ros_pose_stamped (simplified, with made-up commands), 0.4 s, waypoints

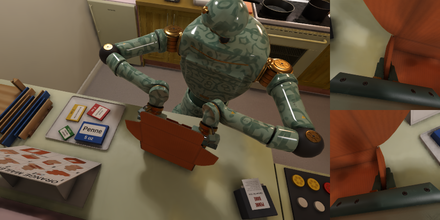R 598 -127 44, 62 6 -79, 9 -100 0, 8. L 577 96 44, 62 6 -78, 9 -100 -1, 8. Base. Camera 852 74 711, -52 -25 -82, -48 88 4
right_pose: {position: {x: 0.5982, y: -0.1273, z: 0.0442}, orientation: {x: -0.944, y: -0.044, z: -0.327, w: 0.017}}
right_gripper: {position: 0.0083}
left_pose: {position: {x: 0.5765, y: 0.0959, z: 0.0441}, orientation: {x: -0.944, y: -0.043, z: -0.327, w: 0.018}}
left_gripper: {position: 0.0082}
base: {forward: 0.0000, left: 0.0000, turn_left: 0.000}

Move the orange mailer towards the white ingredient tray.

right_pose: {position: {x: 0.6687, y: -0.1856, z: 0.0436}, orientation: {x: -0.938, y: -0.108, z: -0.326, w: 0.046}}
right_gripper: {position: 0.0054}
left_pose: {position: {x: 0.6152, y: 0.0349, z: 0.0431}, orientation: {x: -0.938, y: -0.114, z: -0.326, w: 0.045}}
left_gripper: {position: 0.0079}
base: {forward: -0.0001, left: 0.0000, turn_left: 0.000}
